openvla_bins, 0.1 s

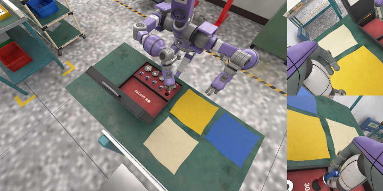R 167 -58 917, 0 44 90, 19 88 -44, 6, tips 16 35 124, 23 56 125, 6 55 125, -10 43 56. L 404 -35 829, 0 45 89, 66 -67 34, 40, tips 15 -19 124, 24 -74 125, 7 -74 125, -10 -40 66. Base. Camera 919, -1 -45 -89

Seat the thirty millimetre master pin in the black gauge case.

129 132 134 128 128 128 0 128 128 128 128 128 128 128 128 128 128 128 128 128 128 128 128 128 128 106 128 128 128 128 128 128 128 128 128 128 128 128 128 128 128
